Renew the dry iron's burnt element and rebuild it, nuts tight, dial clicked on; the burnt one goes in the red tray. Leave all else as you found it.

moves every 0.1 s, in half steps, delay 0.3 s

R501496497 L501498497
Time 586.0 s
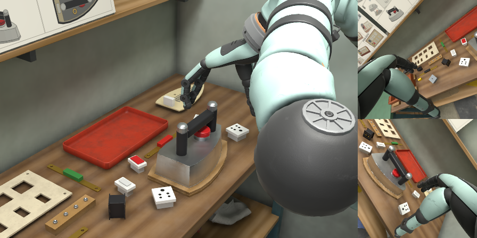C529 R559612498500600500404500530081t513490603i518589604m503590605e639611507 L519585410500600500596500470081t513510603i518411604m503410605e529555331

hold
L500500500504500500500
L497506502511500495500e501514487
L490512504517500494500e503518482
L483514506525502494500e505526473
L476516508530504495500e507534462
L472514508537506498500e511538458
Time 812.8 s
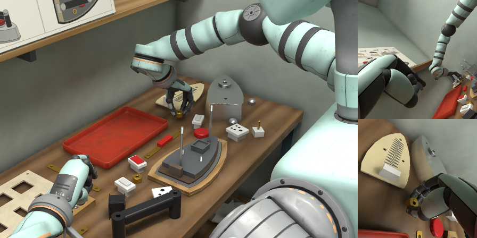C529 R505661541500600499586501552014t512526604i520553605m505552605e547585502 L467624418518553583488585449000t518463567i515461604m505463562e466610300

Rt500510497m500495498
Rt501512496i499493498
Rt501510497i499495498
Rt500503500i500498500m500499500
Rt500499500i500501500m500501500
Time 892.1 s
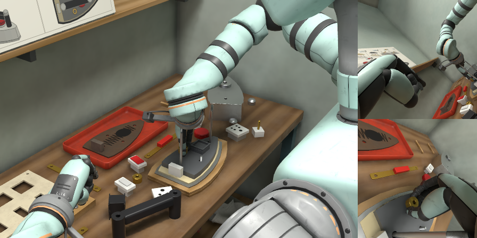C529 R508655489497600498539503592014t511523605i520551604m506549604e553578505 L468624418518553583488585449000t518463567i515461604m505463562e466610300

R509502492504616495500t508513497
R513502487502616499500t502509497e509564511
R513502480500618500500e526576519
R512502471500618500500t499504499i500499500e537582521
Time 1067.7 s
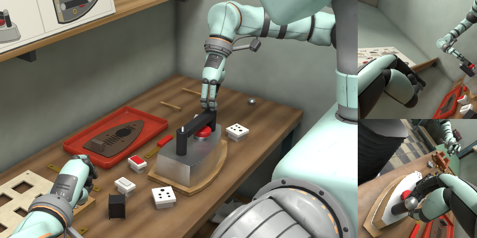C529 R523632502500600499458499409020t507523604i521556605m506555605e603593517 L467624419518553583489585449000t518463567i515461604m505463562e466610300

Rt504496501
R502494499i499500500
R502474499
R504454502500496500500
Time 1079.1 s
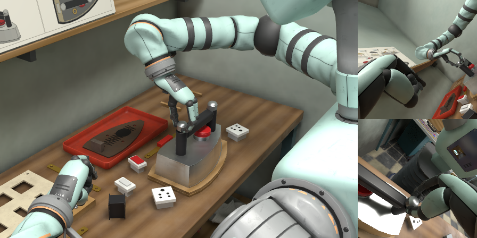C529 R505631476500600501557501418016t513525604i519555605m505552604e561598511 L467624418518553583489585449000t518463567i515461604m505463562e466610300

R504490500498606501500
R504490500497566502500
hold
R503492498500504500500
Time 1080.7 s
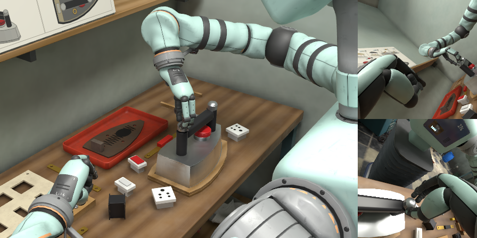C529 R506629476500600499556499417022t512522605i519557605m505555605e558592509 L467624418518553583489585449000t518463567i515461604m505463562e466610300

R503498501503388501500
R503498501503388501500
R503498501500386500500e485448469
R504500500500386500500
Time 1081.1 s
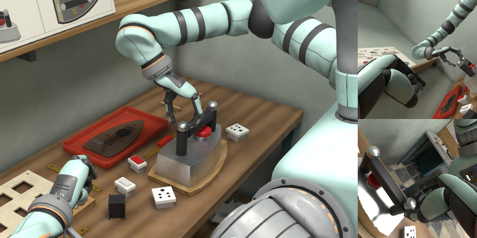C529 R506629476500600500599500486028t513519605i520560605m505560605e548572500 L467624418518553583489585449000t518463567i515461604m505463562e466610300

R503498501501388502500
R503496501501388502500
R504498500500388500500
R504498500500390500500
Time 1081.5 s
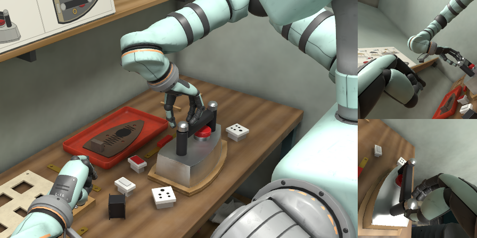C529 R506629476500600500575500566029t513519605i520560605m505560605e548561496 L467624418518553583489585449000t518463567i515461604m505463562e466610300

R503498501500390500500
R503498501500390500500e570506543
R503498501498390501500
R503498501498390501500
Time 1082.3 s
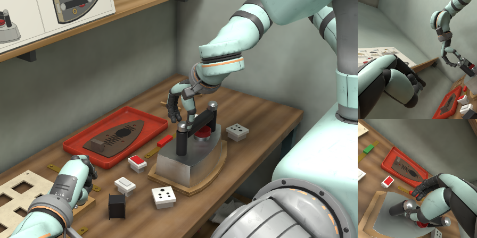C529 R506629476501600501425500566029t513519605i520560605m505560605e577560509 L467624418518553583489585449000t518463567i515461604m505463562e466610300

R499504503495438503500e532510506
R499498503498480504500
R501498502498498501500
hold
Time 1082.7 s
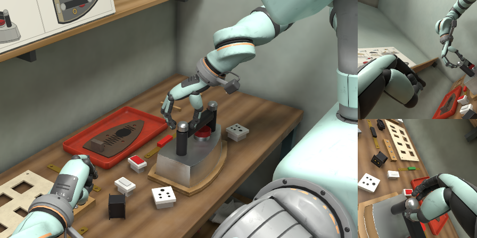C529 R506631476501600501400501495029t513519605i520560605m505560605e591564512 L467624418518553583489585449000t518463567i515461604m505463562e466610300

hold
R502498499500502500500t500504500i500498500m500498500
R502498499500504500500t500506500i500496500m500496500
R502496499500508500500m500496500
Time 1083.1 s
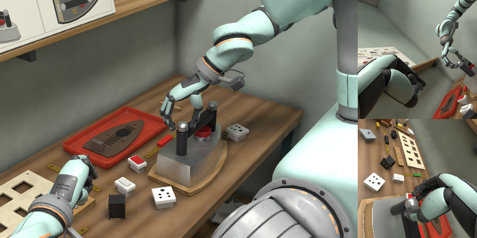C529 R506631476500600500400500491029t513519605i520560605m505560605e591564512 L467624418518553583489585449000t518463567i515461604m505463562e466610300

R502496499500514500500t500501500i500496500m500496500
R502498499500528500500i500496500m500496500
R502498499500544500500i500496500m500496500
R502498499499572498500t500505499i500499500m500499500
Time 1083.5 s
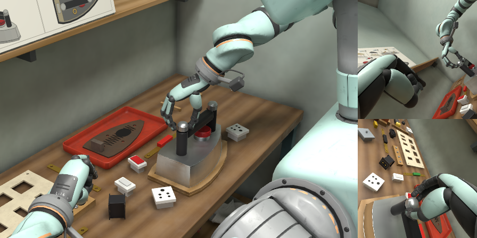C529 R506631476500600500400500495022t513522605i520556605m505557605e591564512 L467624418518553583489585449000t518463567i515461604m505463562e466610300

R502498499500596500500t501510498i500498499m500498499
R501496497503608501500t502516496i499495498m500496498e401470470
R501496497502610499500t503517495i499494498
R499496498502610499500t504517495i499493498m500494498
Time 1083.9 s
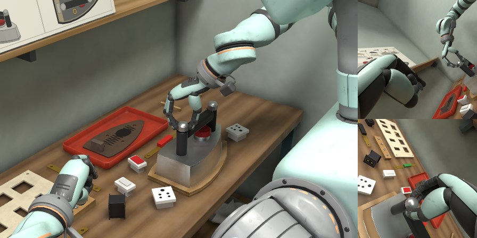C529 R506631476501600499408501538019t512522605i520554605m505553605e581563511 L467624419518553583489585449000t518463567i515461604m505463562e466610300

R499496498502610499500
R500496500502610499500
R500496500502610499500t505516495
R500498500502610499500
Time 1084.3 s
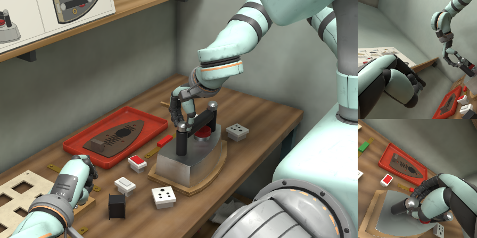C529 R506631476500600499466501594016t510525604i520553605m505553604e560558502 L467624418518553583489585449000t518463567i515461604m505463562e466610300

R500498500502610499500
R500496500500610500500
R501496502500610500500e480548506
R501498502499610498500
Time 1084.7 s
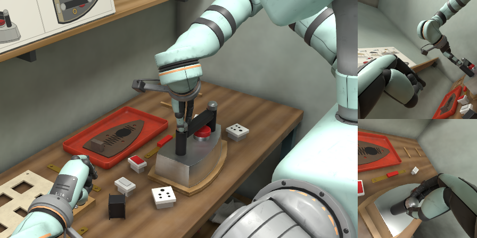C529 R506631476500600500546500589016t511525604i520553605m505552605e548561496 L467624418518553583489585449000t518463567i515461604m505463562e466610300

R501498502498610501500t506516495i499492498m499493497
R502498503498610501500
R504498502498610501500
R504498502500610500500
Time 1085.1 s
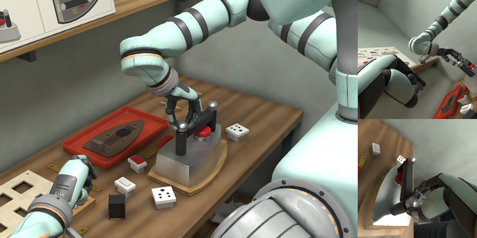C529 R506631475500600501597500525015t511525604i520554605m505553605e547572499 L467624418518553583489585449000t518463567i515461604m505463562e466610300

R504498502498610501500
R504498502498610501500e555600534
R505498504498610501500
R506498501498610501500
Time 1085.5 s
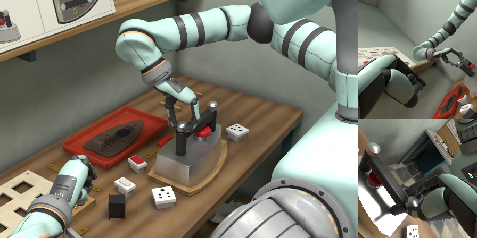C529 R505631475500600501584501446015t513525604i520554605m504552605e555589507 L467624418518553583489585449000t518463567i515461604m505463562e466610300

R506496501498610501500
R506496501497610502500e568584502
R506498501497602502500
R504496500497564502500
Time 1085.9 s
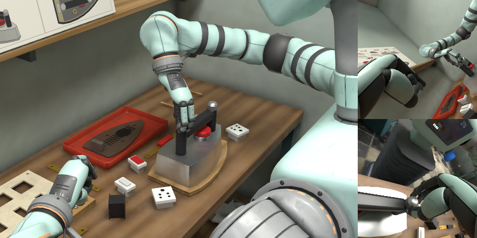C529 R505631476501600502517502401015t513525604i520554605m504552604e568609512 L467624418518553583489585449000t518463567i515461604m505463562e466610300

R504496500498524501500
hold
hold
R504494500500484500500t503512497i499493498m500496499
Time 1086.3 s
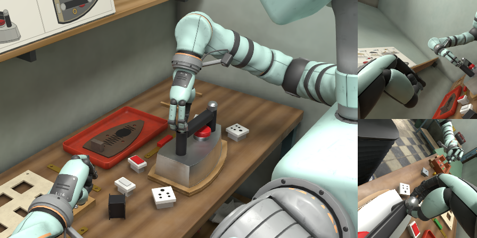C529 R506631476500600500459500409015t513525604i520554605m504552604e577619511 L467624418518553583489585449000t518463567i515461604m505463562e466610300

R504492500500462500500t501504499i499498499m500499499
R503490498501430502500t500499500i500501500m500501500
R503486498501402502500t499498500m500501500
R503486498500390500500t499498500i500501500m500502500
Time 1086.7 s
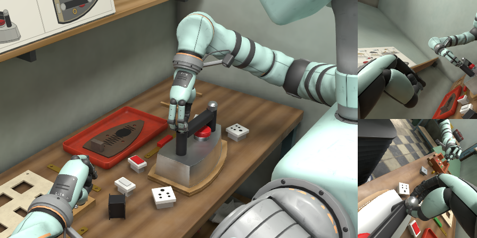C529 R506631476501600500466500406015t514525604i520555606m504552605e575616512 L467624418518553583489585449000t518463567i515461604m505463562e466610300

R502492499500390500500t499498500i500501500m500502500
R502496499500390500500t499495500i500504500m500505500
R502496499500388500500m501505500
R502496499500388500500
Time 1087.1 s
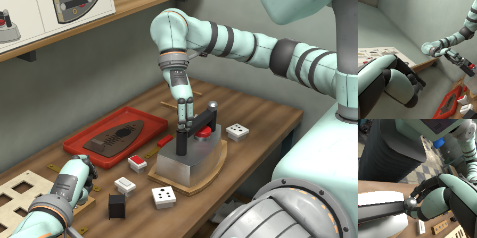C529 R506630476500600500537500407020t513523605i520556606m504555605e562598511 L467624418518553583489585449000t518463567i515461604m505463562e466610300

R502496499500388500500
R503496501501388502500
R503498501501388502500e473434460
R503498498500386500500
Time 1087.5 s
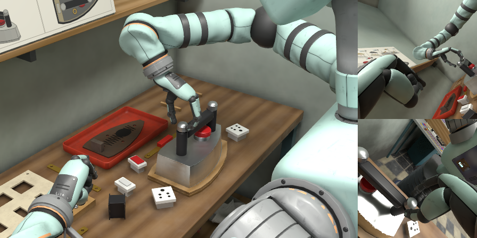C529 R506630476501600500597499476029t512519605i520560606m505560605e549578503 L467624418518553583489585449000t518463567i515461604m505463562e466610300

R503498498500386500500
R503498501500388500500
R503498501500388500500e523468502
R504496500498388501500
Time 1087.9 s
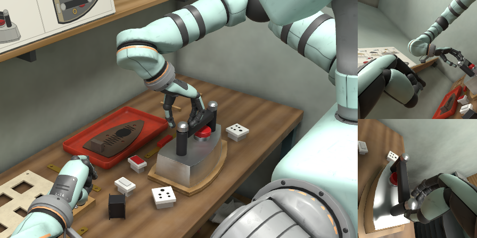C529 R506630476500600500588500548029t512518605i520560606m505560605e547564496 L467624418518553583489585449000t518463567i515461604m505463562e466610300

R503496498498390501500
R502496499500390500500
R503498501500390500500
R503498501498390501500
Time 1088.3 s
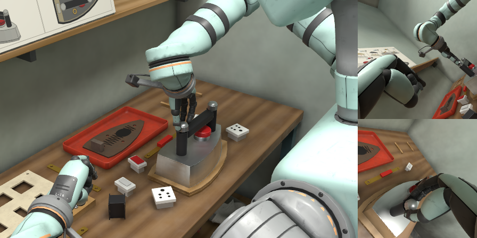C529 R506630476500600500521500598029t512518605i520560606m505560605e554557498 L467624418518553583489585449000t518463567i515461604m505463562e466610300

R503498501498390501500
R503498501498390501500
R503498501497390499500
R504504502496390500500
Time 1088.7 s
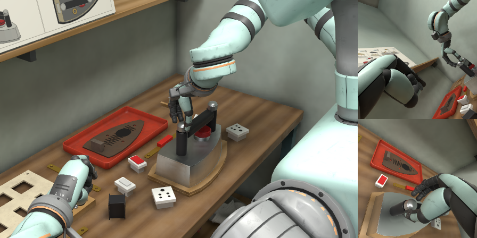C529 R506630476501600501440500580029t512518605i520560606m505560605e572558507 L467624418518553583489585449000t518463567i515461604m505463562e466610300

R502508503497398502500
R499504503498438504500
R499498503497480502500
hold
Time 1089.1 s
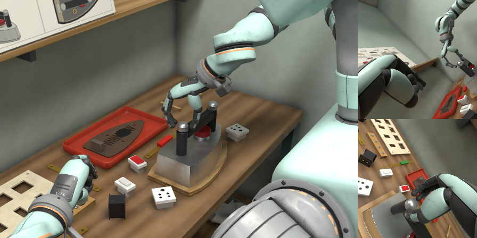C529 R506631476501600501400501509029t512518605i520560606m505560605e590564512 L467624418518553583489585449000t518463567i515461604m505463562e466610300

R500498500
Rt501504500i500496500m500498500
Rt501506500i500494500m500496501
R502498499500504500500i500494500
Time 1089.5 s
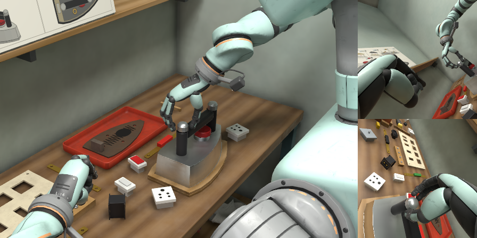C529 R506631476500600500400500491029t512518605i520560606m505560605e591565513 L467624418518553583489585449000t518463567i515461604m505463562e466610300

R502496499500510500500t500505500i500494500m500495500
R502496499500514500500t500501499i500498499m500499499
R502498499500526500500t501506499i499497499m500498499
R502498499500544500500t501512497i499494498m500496498
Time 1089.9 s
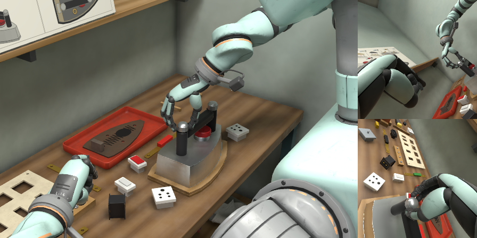C529 R506631476500600500400500493021t513522605i520555606m505556606e591565513 L467624419518553583489585449000t518463567i515461604m505463562e466610300

R502498499500572500500t502517495i498492498m500494498
R502498499500596500500
R499496498500608500500t504516495i498491497m500495498e401474470
R499496498502612499500
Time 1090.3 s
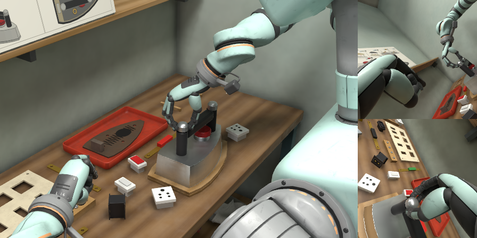C529 R506631476501600500402501520017t511524604i520553605m505553604e586564512 L467624419518553583489585449000t518463567i515461604m505463562e466610300

R499496498503612498500
R499498498502610499500t505516495
R500496500503610501500
R500496500502610499500
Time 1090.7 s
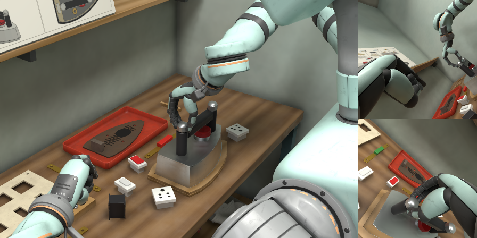C529 R506631476500600499447501585015t510524604i520552605m505552604e565559505 L467624418518553583489585449000t518463567i515461604m505463562e466610300

R502498499501610497500
R502498499502610499500
R500496500502610499500
R500498500500610500500t507516495m499495498e483546506
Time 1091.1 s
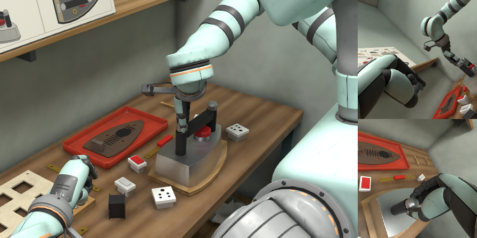C529 R506631476500600499527501596015t510524604i520552605m505552604e550561497 L467624418518553583489585449000t518463567i515461604m505463562e466610300

R501498502498610501500
R501498502500610500500
R501498502500610500500
R501498502498610501500e528566537
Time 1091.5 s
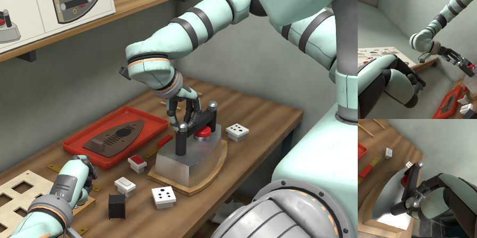C529 R506631476500600500589500545015t511525604i520553605m505553604e546569498 L467624418518553583489585449000t518463567i515461604m505463562e466610300

R504498502498610501500
R504498502498610501500
R504498502497610499500
R504498502497612499500
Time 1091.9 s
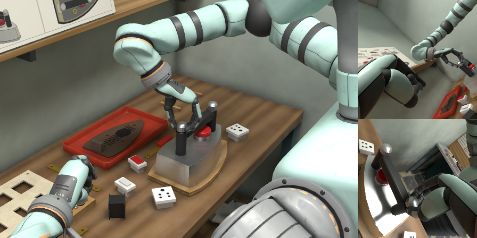C529 R505632475500600501594501465015t513526604i520554605m504552604e552584505 L467624418518553583489585449000t518463567i515461604m505463562e466610300

R506498501498612501500
R506498501498610501500t503514496i499489497
R506496501498610501500
R504496500498604501500e567560505
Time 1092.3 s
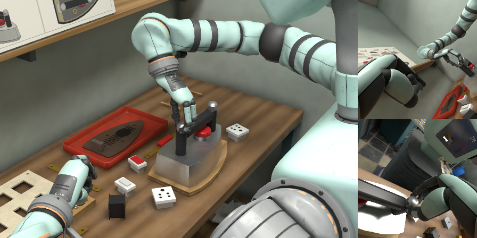C529 R505632476500600501537501407015t513525604i520554605m504552604e566602512 L467624418518553583489585449000t518463567i515461604m505463562e466610300

R504496500497564502500
R504496500498522501500
hold
hold
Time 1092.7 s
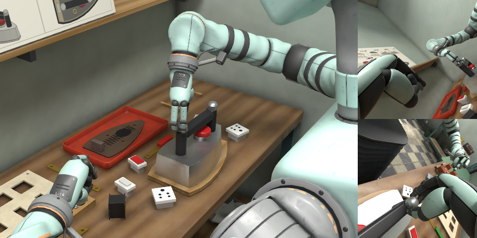C529 R506632476500600501462501407015t512525604i521553606m504552604e579613514 L467624418518553583489585449000t518463567i515461604m505463562e466610300

R504494500498484501500t504511497i498492498m500496499
R504492500498464501500t501504499i499497499m500499499
R504490500500432500500t500499500i500501500m500501500
R504486500500402500500t499499500
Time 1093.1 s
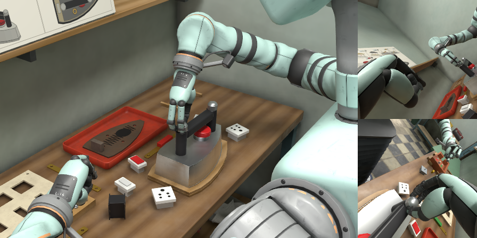C529 R506632476500600500460500408015t512525604i521553606m504552604e578612514 L467624418518553583489585449000t518463567i515461604m505463562e466610300

R502488499500390500500t500498500i500501500m500502500
R502492499501388502500t500498500i500502500m500502500
R502494499501388502500t500495500i500506500m500505500
R502496499500388500500t500495500i500505499m501505500
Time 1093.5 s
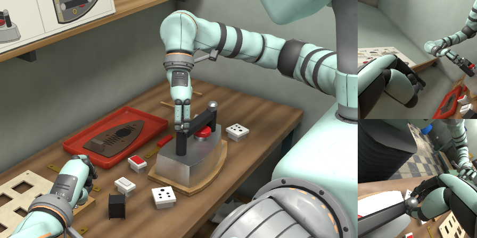C529 R506630476500600500517500401019t512524604i521556606m504554605e566600512 L467624418518553583489585449000t518463567i515461604m505463562e466610300

R502496499500390500500t501497500i500503499
R502496499501388502500
R502498499501388502500
R504498500501388502500
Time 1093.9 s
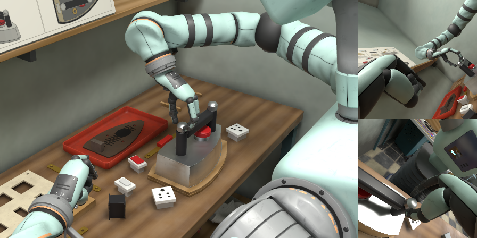C529 R506630476500600499585499447028t512519604i521560605m505559605e552581505 L467624418518553583489585449000t518463567i515461604m505463562e466610300

R504498500501386502500
R503498501501386502500e498454478
R503496501500388500500
R503496501500390500500
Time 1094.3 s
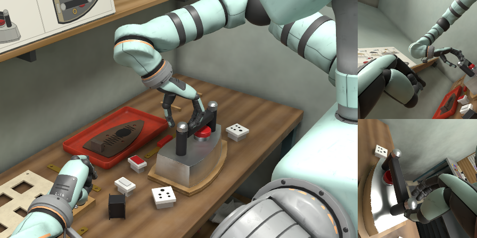C529 R506630476500600500596500528029t513519604i521561605m505560605e546566497 L467624418518553583489585449000t518463567i515461604m505463562e466610300

R502498499500390500500
R503498498500388500500e543486523
R504496500498388501500
R504498502498390501500
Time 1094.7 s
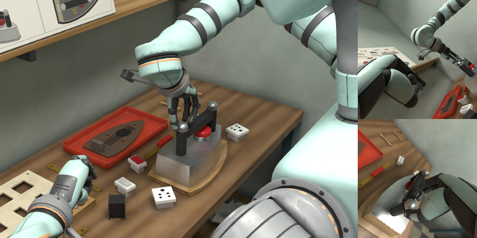C529 R506630476500600500542500591029t513519604i521561605m505560605e551557496 L467624418518553583489585449000t518463567i515461604m505463562e466610300

R503496501498390501500
R503496501498390501500
R503498501498390501500
R503500501498390501500
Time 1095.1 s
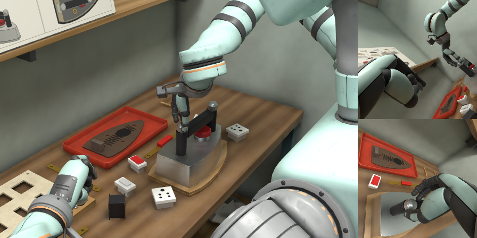C529 R506630476501600500458500591029t513519604i521561605m505560605e566557504 L467624418518553583489585449000t518463567i515461604m505463562e466610300

R503504501498390501500
R502508503497398502500
R499504503495438503500
R499498503497480502500
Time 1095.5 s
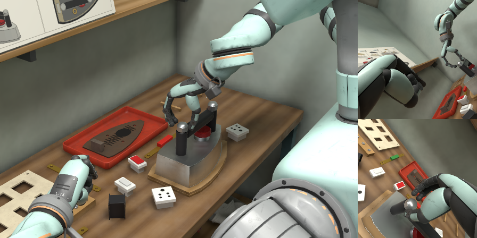C529 R506630475501600501404501529029t513519604i521561605m505560605e586563512 L467624418518553583489585449000t518463567i515461604m505463562e466610300

hold
hold
R500498500497504499500t500503500i499498500m500498500
R500498500497506499500t500505500i499496500m500496500
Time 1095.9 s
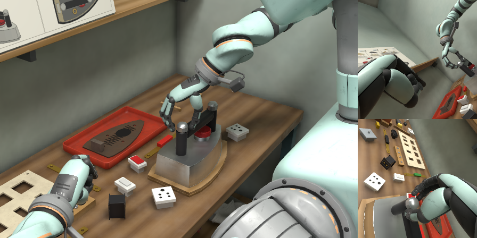C529 R506631476500600501400500490029t513519604i521561605m505560605e591565512 L467624419518553583489585449000t518463567i515461604m505463562e466610300

R502498499500508500500t500505500e494494499
R502496499500514500500t500505500i500496500m500496500e491492496
R502496499500528500500t500499500i500496500m500496501
R502498499500544500500i500496501m500496501
